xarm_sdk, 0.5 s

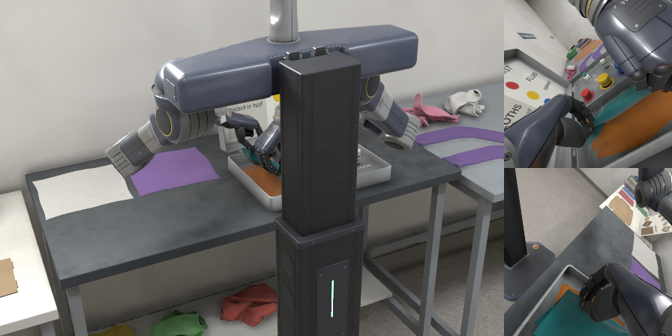R 306 -120 90, 0 -19 -98, 0 98 -19, 0, tips 16 34 124, 23 50 124, 6 47 125, -10 43 56, -22 42 51. L 467 -122 90, 0 -20 -98, 0 98 -20, 0, tips 17 -51 120, 24 -62 125, 5 -61 123, -10 -43 56, -22 -42 51. Base. Camera -1145 629 924, 81 -38 -45, -44 -90 -3
right.set_servo_cartesian([306.3, -120.3, 90.1, -169.0, -0.1, -179.8])
right.set_gripper_position(0)
right.move_thumb(15.5, 34.4, 124.0)
right.move_index(23.1, 49.8, 124.1)
right.move_middle(5.8, 46.7, 125.4)
right.move_ring(-10.1, 42.7, 55.8)
right.move_little(-21.7, 41.6, 51.0)
left.set_servo_cartesian([467.2, -121.6, 90.0, -168.6, 0.1, -179.9])
left.set_gripper_position(0)
left.move_thumb(17.2, -50.6, 120.0)
left.move_index(23.9, -62.3, 124.6)
left.move_middle(5.5, -60.6, 123.1)
left.move_ring(-10.2, -42.9, 56.2)
left.move_little(-21.9, -41.7, 50.8)
base.move(0.0, 0.0, 0.0)

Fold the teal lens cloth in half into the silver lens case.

right.set_servo_cartesian([307.3, -102.1, 71.7, -166.1, 0.0, -179.7])
right.move_thumb(17.3, 52.1, 117.9)
right.move_index(21.3, 44.2, 122.1)
right.move_middle(5.1, 38.5, 120.4)
right.move_ring(-10.5, 42.2, 55.8)
right.move_little(-21.3, 41.6, 51.0)
left.set_servo_cartesian([468.0, -102.2, 71.8, -165.8, -0.2, -179.9])
left.move_thumb(16.8, -56.4, 117.3)
left.move_index(22.6, -56.3, 122.6)
left.move_middle(5.5, -58.2, 122.1)
left.move_ring(-10.3, -42.9, 55.4)
left.move_little(-21.4, -41.2, 51.2)
base.move(0.0, 0.1, 0.0)
